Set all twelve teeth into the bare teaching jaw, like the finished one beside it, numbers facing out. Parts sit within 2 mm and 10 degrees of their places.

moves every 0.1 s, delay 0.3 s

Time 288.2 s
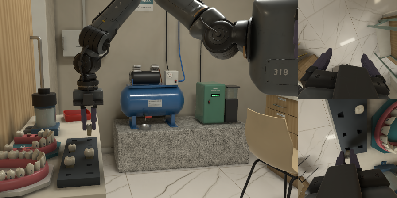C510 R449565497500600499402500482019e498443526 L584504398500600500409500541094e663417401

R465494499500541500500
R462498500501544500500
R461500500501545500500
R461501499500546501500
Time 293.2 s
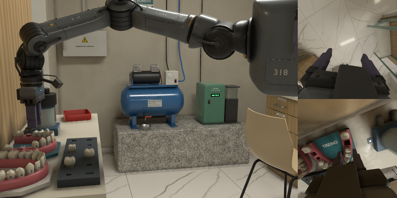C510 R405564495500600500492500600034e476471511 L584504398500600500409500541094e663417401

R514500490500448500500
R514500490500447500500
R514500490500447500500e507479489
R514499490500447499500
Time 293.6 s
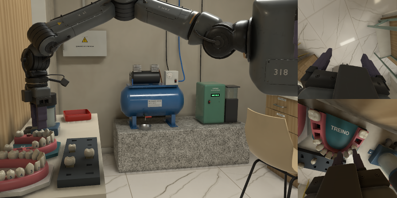C510 R411563491499600500428499569034e479463511 L584504398500600500409500541094e663417401

R514500490500447499500
R514500490499447500500
R514500490499447500500
R514500490500447500500e507483480
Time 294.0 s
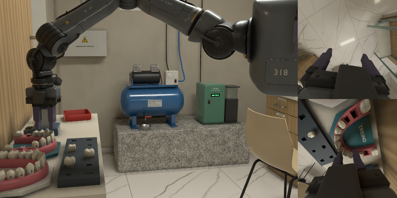C510 R416563487500600500400500505034e482454507 L584504398500600500409500541094e663417401

R514500489500447500500e507484477
R514500490500447500500e507486479
R514500490500448500500e507488479
R514501490500447500500e506490484
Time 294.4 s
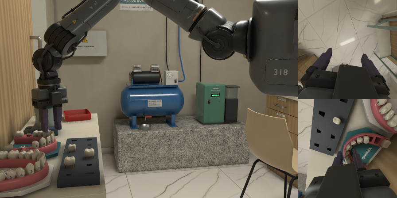C510 R423564482500600500436500423034e485447500 L584504398500600500409500541094e663417401

R514502490500447500500e504494495
R514502490499447500500e503497507
R514502490500447500500e502499511
R514502490500447500500e501499508
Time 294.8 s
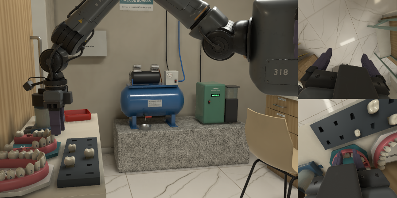C510 R430564478500600500512500401034e487442491 L584504398500600500409500541094e663417401

R514502490500447500500e501499506
R514503490500447500500e500500506
R513504491500451500500e500501505
R511503492500457499500e500501502
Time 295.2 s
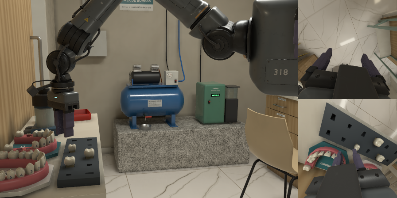C510 R436565473500600500580500440034e489440494 L584504398500600500409500541094e663417401

R508502494500468500500e500501503
R505501496500480500500e500500501
R502501498500491500500e500500499
hold
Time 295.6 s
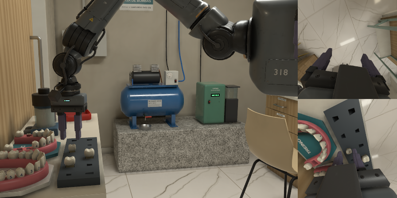C510 R441566470500600500600500500034e489441496 L584504398500600500409500541094e663417401

R500500501
hold
hold
hold
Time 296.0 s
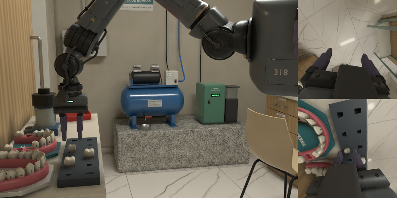C510 R442567469500600500598500519034e489441496 L584504398500600500409500541094e663417401

hold
R499504500
R498509500
R499512500
R500513500
R500511500
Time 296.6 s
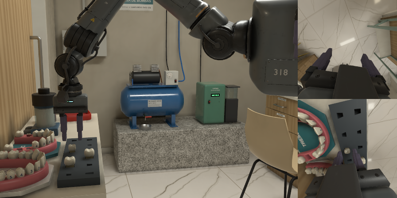C510 R442567469500600500598500518034e488441496 L584504398500600500409500541094e663417401

R500508500
R500505500
R500503500
hold
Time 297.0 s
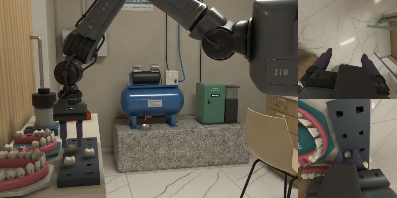C510 R442572469500600500598500518034e486445496 L584504398500600500409500541094e663417401

hold
R500500500500500499477
hold
hold
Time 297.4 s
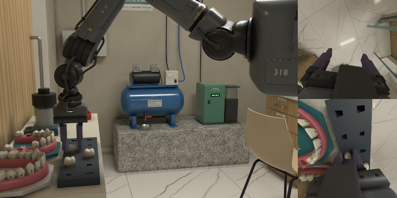C510 R441574469500600500598500518034e485446496 L584504398500600500409500541094e663417401

hold
hold
hold
hold
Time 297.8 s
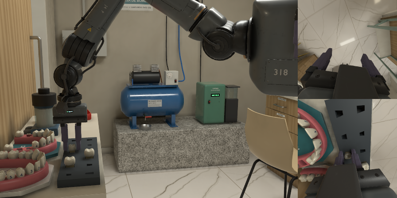C510 R441574469501600500598499518027e485446496 L584504398500600500409500541094e663417401

hold
R500493500
R500485500
R500478500
R500473500500501500500e512486509
R498472500500507500500e510490515
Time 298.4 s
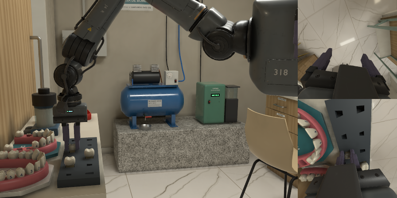C510 R442573469501600500598499518019e485445496 L584504398500600500409500541094e663417401

R497474500500514500500e508493513
R494481499500526500500
R491487498501537500500
R489494498501545500500
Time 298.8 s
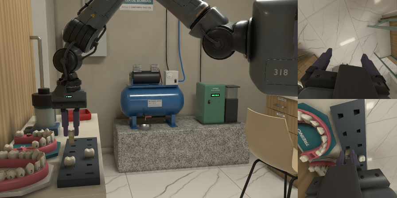C510 R441562469500600500599500514019e490439500 L584504398500600500409500541094e663417401

R487498498500550500500
R487500498500552500500
R487500497500551500500
R487500497500551501500
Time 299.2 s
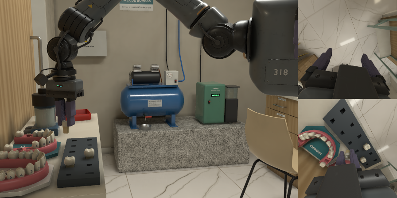C510 R438555468500600500596500471019e490441504 L584504398500600500409500541094e663417401

R488500498500552501500
R488500498500552500500
R487500498500551500500
R487501498500551500500
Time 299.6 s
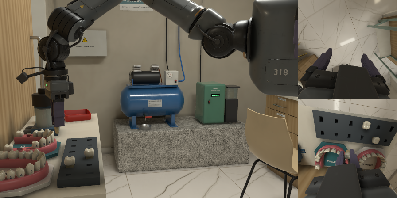C510 R432555467500600500538500407019e485448508 L584504398500600500409500541094e663417401

R488501498500551500500
R487500498500552500500e492514496
R487500498500552500500e494509493
R488501498500551500500
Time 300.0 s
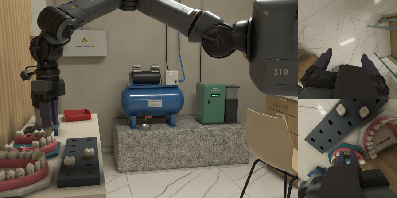C510 R426555466500600499461499408019e481457510 L584504398500600500409500541094e663417401

R488501497500551500500
R488501498500552500500
R487500498500552500500e494509490
R487501498500551500500e495506487
